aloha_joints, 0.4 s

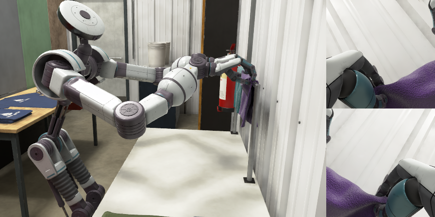R joints 92 31 -58 99 1 -63 63, 942 -72 1278, 77 1 -64, 64 1 77, 6, tips 22 46 151, 30 71 154, 6 74 153. L joints 95 38 -62 101 4 -62 66, 938 125 1278, 76 1 -65, -65 -1 -76, 4, tips 22 -48 151, 30 -72 153, 6 -73 153. Torso joints 489. Base. Camera 739 -1475 1502, -14 96 -26, 99 15 0
[1.654, 0.657, -1.083, 1.758, 0.068, -1.083, 1.157, 0.04, 0.022, -0.048, 0.151, 0.030, -0.072, 0.153, 0.006, -0.073, 0.153, 1.603, 0.549, -1.013, 1.728, 0.023, -1.094, 1.092, 0.05, 0.022, 0.046, 0.151, 0.030, 0.071, 0.154, 0.006, 0.074, 0.153, 0.489, 0.000, 0.000, 0.000]

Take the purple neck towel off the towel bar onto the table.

[1.657, 0.659, -1.079, 1.767, 0.074, -1.092, 1.153, 0.00, 0.022, -0.052, 0.150, 0.030, -0.068, 0.152, 0.006, -0.072, 0.153, 1.605, 0.552, -1.010, 1.738, 0.030, -1.104, 1.087, 0.00, 0.022, 0.051, 0.150, 0.030, 0.066, 0.153, 0.006, 0.071, 0.153, 0.489, 0.000, 0.000, 0.000]
